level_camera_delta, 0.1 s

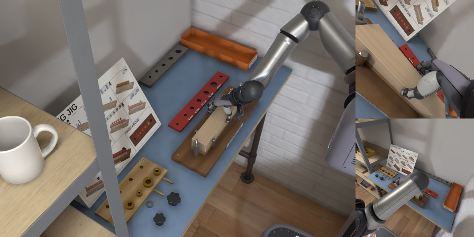R 155 1039 952, 0 100 2, -85 -1 53, 51, tips 13 8 105, 18 72 105, 4 72 106, -11 72 102. Base. Camera 1113, 0 74 67, 100 0 0

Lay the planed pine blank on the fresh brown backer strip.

R500499500500500500487t500503500i500499500m500500500 B500500500
